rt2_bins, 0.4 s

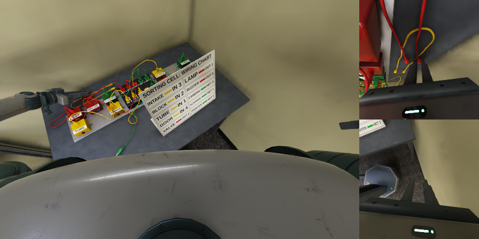R 228 -581 1099, 25 2 -97, 8 -100 0, 28. L 626 594 822, 66 -35 -67, 46 89 -1, 14. Base. Head -3 66. Camera 112 -3 1469, 41 -2 -91, -5 -100 0

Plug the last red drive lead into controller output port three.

0 128 128 128 128 128 128 200 129 124 157 132 135 118 254 128 128 128 128 128
